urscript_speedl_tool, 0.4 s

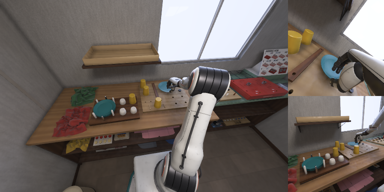R 267 653 758, -6 97 24, -13 -24 96, 27, tips 21 42 176, 34 91 178, 9 91 178, -14 57 94, -30 55 85. Base. Head -8 45. Camera 1590, 0 70 71, 100 0 0

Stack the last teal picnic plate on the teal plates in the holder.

speedl(in_tool([-0.014, 0.001, 0.011, 0.01, -0.01, 0.01]), a=5)
rq_move(204)
set_thumb([0.000, 0.000, 0.000])
set_index([0.000, 0.000, 0.000])
set_middle([0.000, 0.000, 0.000])
set_ring([0.000, 0.000, 0.000])
set_little([0.000, 0.000, 0.000])
set_base([0.000, 0.000, 0.000])
set_head([0.00, 0.00])
